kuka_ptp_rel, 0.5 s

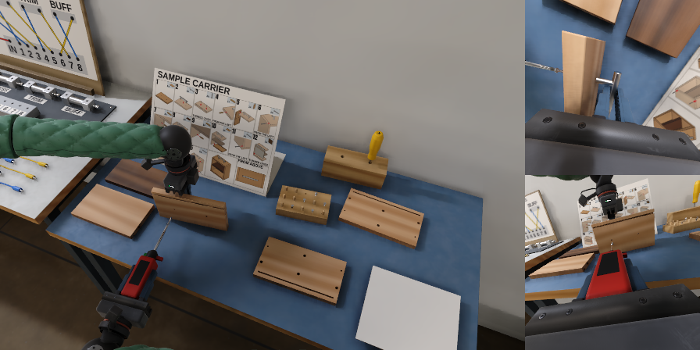R joints 32 10 -100 111 -61 -97 -95, 465 219 49, 99 12 0, 12 -99 0, 42. L joints 72 50 -93 107 76 -79 156, 708 232 62, -3 -1 -100, 99 12 -4, 11. Torso joints 755. Base. Camera 181 -216 931, 60 24 -76, 37 -93 0

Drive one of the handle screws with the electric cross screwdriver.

R: PTP_REL {A1 1.24, A2 -0.18, A3 0.61, A4 -0.69, A5 1.50, A6 0.64, A7 0.45}
R: GRIP(31.8)
L: GRIP(0.0)
